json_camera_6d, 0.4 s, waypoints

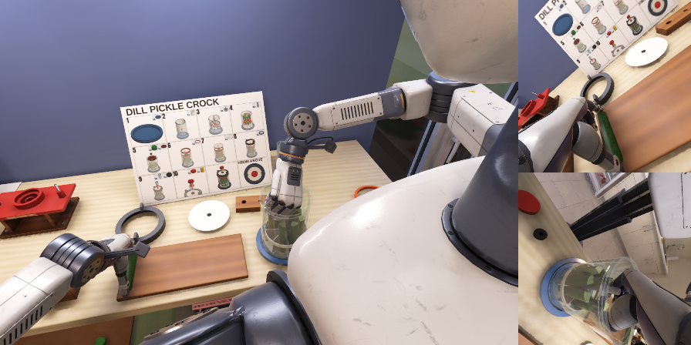R 36 96 687, -45 63 64, 19 76 -62, 7, tips 14 30 125, 15 60 126, 6 44 71, -10 41 63, -21 39 57. L -310 230 672, 2 77 63, 19 62 -76, 71, tips 15 12 123, 15 -105 124, 6 -43 74, -10 -41 66, -21 -39 59. Base. Camera 621, -2 -78 -63
{"right": {"position": [0.036, 0.096, 0.687], "rotation": [0.874, 0.158, 0.460, 0.187, 0.763, -0.619], "gripper": 0.007, "thumb": [0.014, 0.030, 0.125], "index": [0.015, 0.060, 0.126], "middle": [0.006, 0.044, 0.071], "ring": [-0.010, 0.041, 0.063], "little": [-0.021, 0.039, 0.057]}, "left": {"position": [-0.310, 0.230, 0.672], "rotation": [0.982, -0.136, 0.130, 0.187, 0.618, -0.763], "gripper": 0.071, "thumb": [0.015, 0.012, 0.123], "index": [0.015, -0.105, 0.124], "middle": [0.006, -0.043, 0.074], "ring": [-0.010, -0.041, 0.066], "little": [-0.021, -0.039, 0.059]}, "base": [0.000, 0.000, 0.000]}

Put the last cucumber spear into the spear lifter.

{"right": {"position": [0.037, 0.094, 0.688], "rotation": [0.881, 0.172, 0.441, 0.162, 0.767, -0.622], "gripper": 0.003, "thumb": [0.015, 0.033, 0.124], "index": [0.016, 0.057, 0.125], "middle": [0.006, 0.044, 0.070], "ring": [-0.010, 0.041, 0.062], "little": [-0.021, 0.039, 0.057]}, "left": {"position": [-0.310, 0.230, 0.672], "rotation": [0.982, -0.136, 0.130, 0.187, 0.618, -0.763], "gripper": 0.072, "thumb": [0.015, 0.012, 0.123], "index": [0.015, -0.106, 0.124], "middle": [0.006, -0.043, 0.074], "ring": [-0.010, -0.041, 0.066], "little": [-0.021, -0.039, 0.059]}, "base": [0.000, 0.000, 0.000]}
